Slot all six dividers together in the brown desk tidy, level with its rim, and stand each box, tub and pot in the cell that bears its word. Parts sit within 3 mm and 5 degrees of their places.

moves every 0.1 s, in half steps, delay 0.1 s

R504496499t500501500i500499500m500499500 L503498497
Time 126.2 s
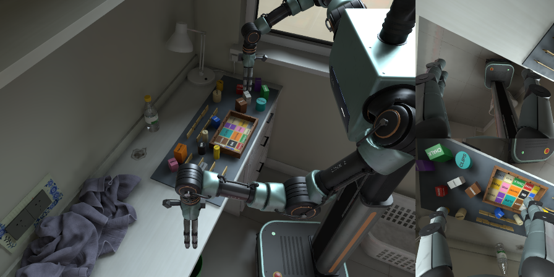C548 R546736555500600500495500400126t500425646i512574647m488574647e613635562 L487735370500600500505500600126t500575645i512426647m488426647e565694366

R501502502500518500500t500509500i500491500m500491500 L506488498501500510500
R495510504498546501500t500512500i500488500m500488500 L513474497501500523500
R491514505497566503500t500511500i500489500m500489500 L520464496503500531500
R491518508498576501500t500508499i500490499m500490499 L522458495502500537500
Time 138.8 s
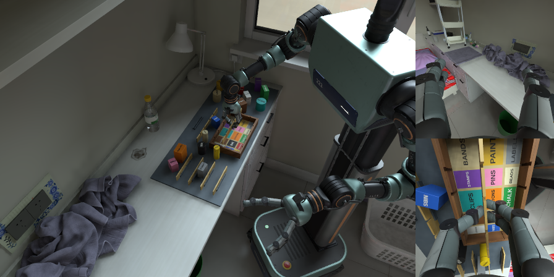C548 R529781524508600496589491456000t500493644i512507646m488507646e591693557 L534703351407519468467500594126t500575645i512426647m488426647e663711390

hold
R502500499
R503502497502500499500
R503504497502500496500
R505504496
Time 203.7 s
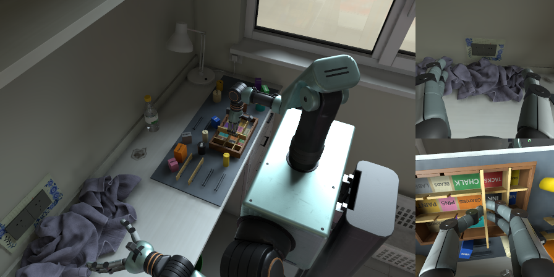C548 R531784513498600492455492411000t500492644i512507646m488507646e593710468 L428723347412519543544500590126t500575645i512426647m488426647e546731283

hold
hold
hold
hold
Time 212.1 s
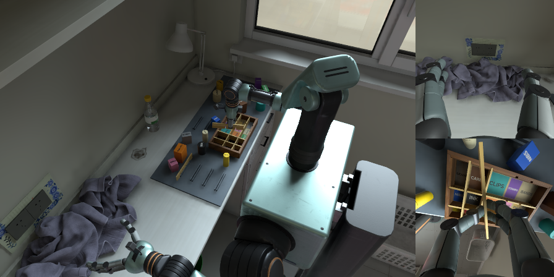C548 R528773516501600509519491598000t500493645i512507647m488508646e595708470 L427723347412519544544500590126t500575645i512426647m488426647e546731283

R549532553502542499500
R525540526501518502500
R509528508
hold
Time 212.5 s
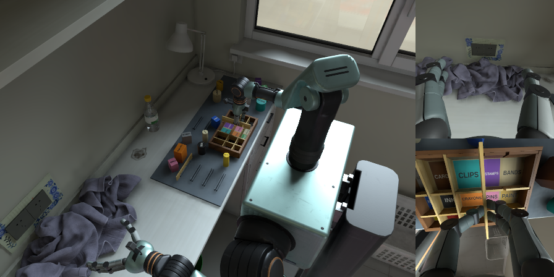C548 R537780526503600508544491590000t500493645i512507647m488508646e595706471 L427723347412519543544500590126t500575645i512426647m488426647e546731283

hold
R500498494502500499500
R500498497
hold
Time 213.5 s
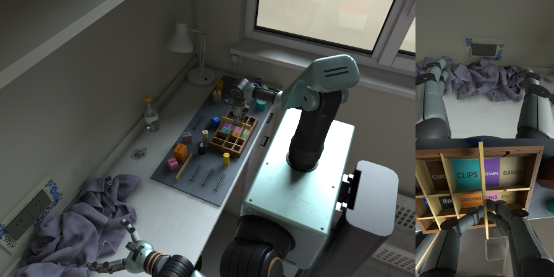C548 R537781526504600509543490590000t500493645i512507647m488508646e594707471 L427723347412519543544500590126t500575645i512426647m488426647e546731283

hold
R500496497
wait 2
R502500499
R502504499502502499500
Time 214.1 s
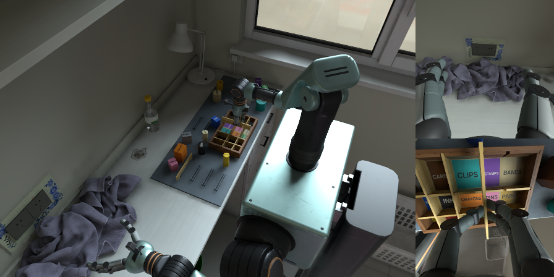C548 R537781526504600509543490590000t500493645i512507647m488508646e595706471 L427723347412519543544500590126t500575645i512426647m488426647e546731283

R500504500
R500502500503502500500
R503500500503502500500
hold
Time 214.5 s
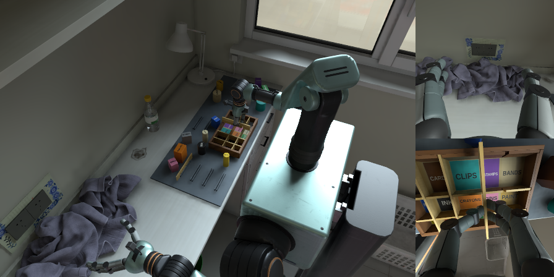C548 R537782527504599510545489589000t500493645i512507647m488508646e594707470 L427723347412519543544500590126t500575645i512426647m488426647e546731283

hold
hold
Rt500529481m500475486
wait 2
R500500497
R500504497
R500506497499500498500
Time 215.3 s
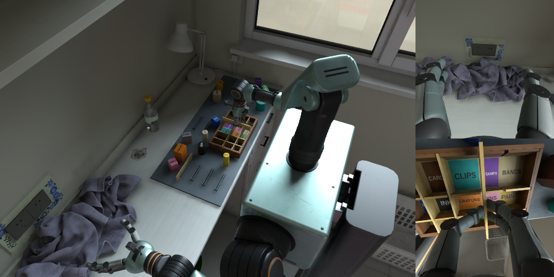C548 R537782527504599511545489589000t500493645i512507647m488508646e594708470 L427723347412519543544500590126t500575645i512426647m488426647e546731283

R500508497
R499510498499500496500
R499510498498500494500
R499508498498500494500
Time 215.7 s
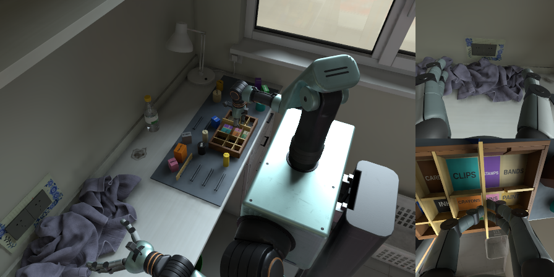C548 R537784527507599509545489589000t500493645i512507647m488508646e592709469 L428723347412519543544500590126t500575645i512426647m488426647e546731283

R499506498
hold
hold
R497516500497500497500
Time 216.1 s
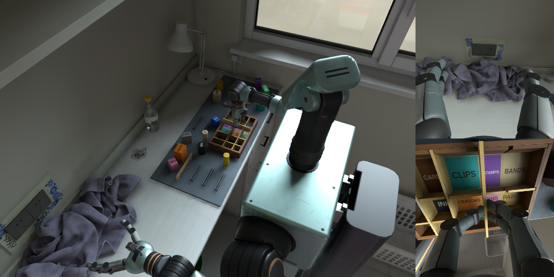C548 R537785527509599509544488589000t500493645i512507646m488508646e589711469 L428723347412519543544500590126t500575645i512426647m488426647e546731283

R497526500496500495500
R496532498
R496532498499500498500
R497536500499500498500
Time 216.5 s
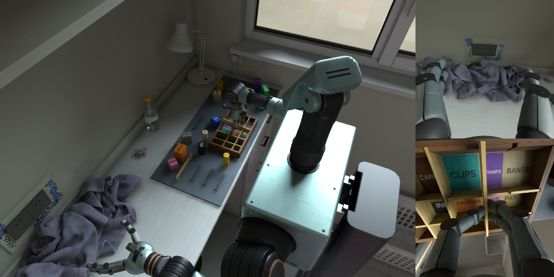C548 R537788527511599508544488589000t500494644i512508647m488508646e586712468 L428723346412519544544500590126t500575645i512426647m488426647e546731283

R500536500
R500532500
hold
R502516499
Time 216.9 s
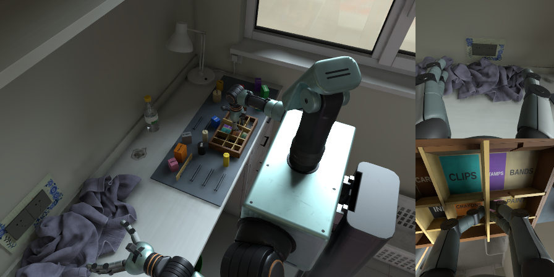C548 R537790527511599508544488589000t500495644i512508647m488509646e583714467 L428723346412519543544500590126t500575645i512426647m488426647e546731283

R502510499
hold
hold
hold
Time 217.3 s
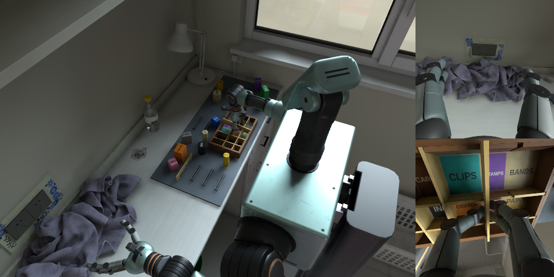C548 R537790527511599507544488589000t500494644i512508647m488509646e584714467 L428723347412519543544500590126t500575645i512426647m488426647e546731283

Rt500522487i500479490m500481490
Rt500508496i500492497m500493497
Rt500499500i500501500m500501500
Rt500498500i500502500m500502500
Rt500497500i500503500m500503500
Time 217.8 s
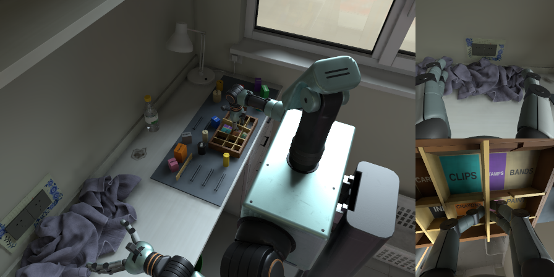C548 R537790527511599507544488589000t500493644i512509647m488510647e584714467 L427723347412519543544500590126t500575645i512426647m488426647e546731283

Rt500496500i500503500m500503500
Rt500494501i500505500m500503500
Ri500505499
Rt500496501i500502499
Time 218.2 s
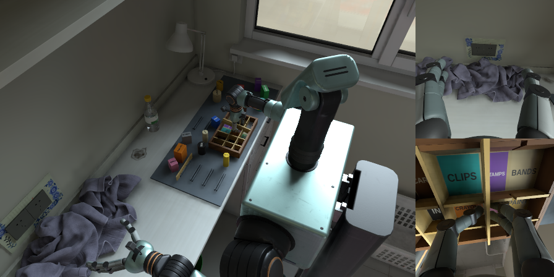C548 R537792527511599507544489589007t500489644i512513647m488513647e583714467 L427723347412519543544500590126t500575645i512426647m488426647e546731283

hold
R502494499
R500482497498500504500
R502466499495500509500
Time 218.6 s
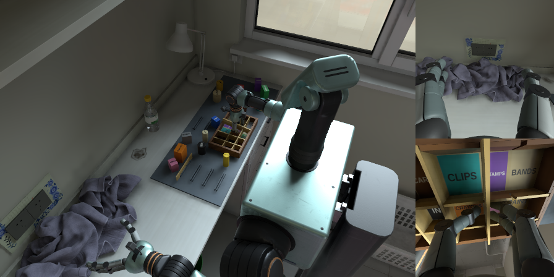C548 R537792527511599507544489589013t500485645i512515646m488514647e583714467 L427723347412519543544500590126t500575645i512426647m488426647e546731283

R504458499493500511500
R504458499493500511500
R502462499493500511500
R500466500495500509500
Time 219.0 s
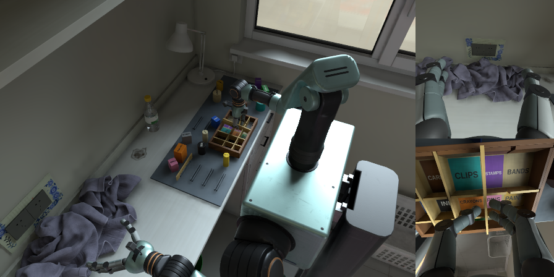C548 R537784527504600503545496589013t500485645i512515646m488514647e590709470 L428723347412519543544500590126t500575645i512426647m488426647e546731283

R500478497497500505500
hold
hold
hold
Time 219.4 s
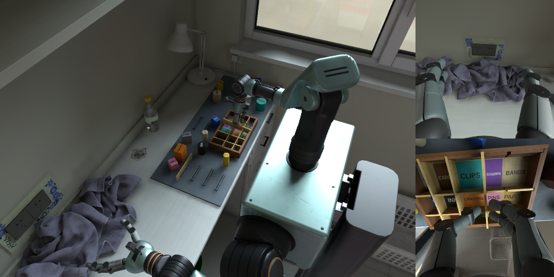C548 R537780527500600500545500589013t500485645i512515646m488514647e593705472 L427723347412519543544500590126t500575645i512426647m488426647e546731283

hold
hold
R502498499
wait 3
Rt500504500i500496500m500494500
hold
Rt500504500i500496500
Rt500504500i500495500m500494499
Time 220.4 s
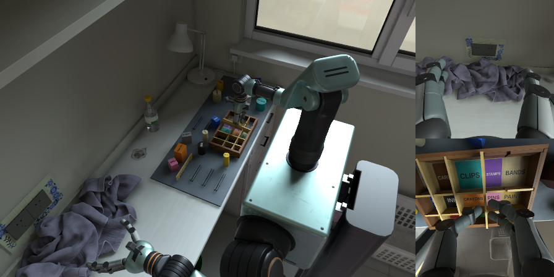C548 R537780527500600500545500589007t500487645i512513646m488511647e592705472 L427723347412519543544500590126t500575645i512426647m488426647e546731283

Rt500504500m500495499
Rt500504500i500495500m500496500
R491498502t500504500i500495500
R471498512t500503499i500497499m500498499
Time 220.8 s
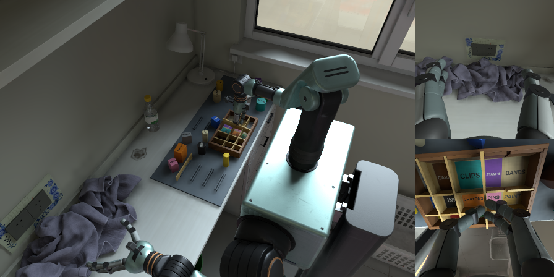C548 R537780527500600500545500589000t500492645i512508647m488505646e592705472 L427723347412519543544500590126t500575645i512426647m488426647e546731283

R455500514t500513493i500490495m500489495
R453504513t500523486i500482490m500480490
R465510508t500524485i500481490m500480489
R482518500t500516491i500486494m500486493
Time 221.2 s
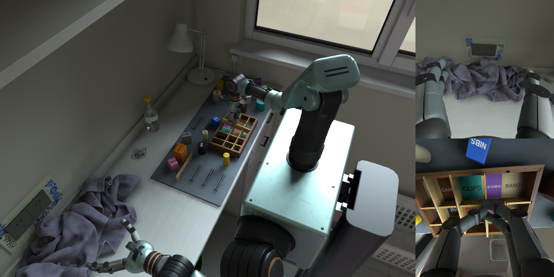C548 R530781530500600500545500589000t500498643i512504645m488502645e582709472 L427723347412519543544500590126t500575645i512426647m488426647e546731283

R491526495t500524484i500480489m500480488
R492536496498498501500t500524483i500479489
R492544496t500525483m500479488
R491552495t500526482m500480488
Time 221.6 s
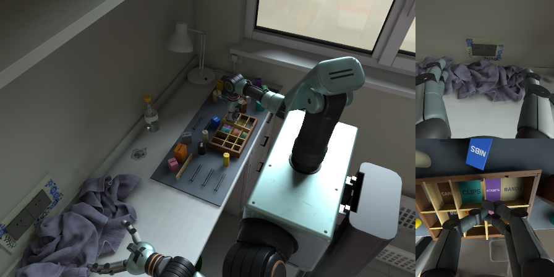C548 R529781531500600501545499589000t500498643i512504644m488500644e578710471 L428722346412518544544500590126t500575645i512426647m488426647e546731283

R491554495
hold
hold
R495510512499500498500 L494502515
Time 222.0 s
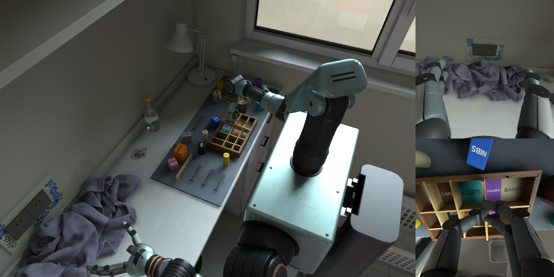C548 R529781531500600502545498590000t500499642i512505643m488498644e577710471 L428723345412518544544499590126t500575645i512426647m488426647e546731283

hold
hold
hold
hold
